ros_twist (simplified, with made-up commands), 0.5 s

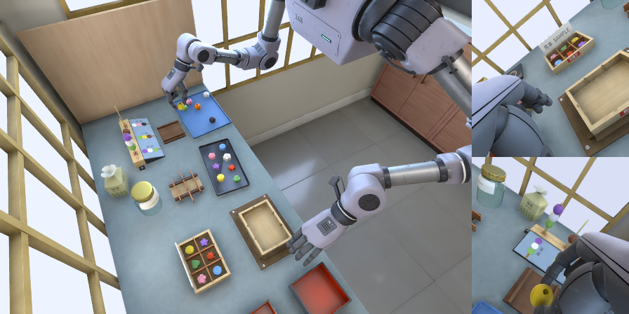R 443 -270 939, -2 13 -99, 100 9 0, 12, tips 15 26 125, 22 63 126, 5 44 64, -12 42 57, -27 39 52. L 307 399 907, 0 0 -100, -100 0 0, 96, tips 15 12 123, 26 -105 124, 5 -106 125, -16 -106 122, -40 -102 103. Base. Camera 598 536 1654, -26 -53 -81, -88 47 -2

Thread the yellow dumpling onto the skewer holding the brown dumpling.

right_twist: {linear: {x: 0.257, y: -0.059, z: 0.079}, angular: {x: 0.00, y: 0.00, z: 0.00}}
right_gripper: {position: 0.000}
right_thumb: {thumb_x: 0.000, thumb_y: 0.000, thumb_z: 0.000}
right_index: {index_x: 0.000, index_y: 0.000, index_z: 0.000}
right_middle: {middle_x: 0.000, middle_y: 0.000, middle_z: 0.000}
right_ring: {ring_x: 0.000, ring_y: 0.000, ring_z: 0.000}
right_little: {little_x: 0.000, little_y: 0.000, little_z: 0.000}
left_twist: {linear: {x: 0.000, y: 0.000, z: 0.000}, angular: {x: 0.00, y: 0.00, z: 0.00}}
left_gripper: {position: 0.096}
left_thumb: {thumb_x: 0.000, thumb_y: 0.000, thumb_z: 0.000}
left_index: {index_x: 0.000, index_y: 0.000, index_z: 0.000}
left_middle: {middle_x: 0.000, middle_y: 0.000, middle_z: 0.000}
left_ring: {ring_x: 0.000, ring_y: 0.000, ring_z: 0.000}
left_little: {little_x: 0.000, little_y: 0.000, little_z: 0.000}
cmd_vel: {linear: {x: 0.000, y: 0.000}, angular: {z: 0.000}}
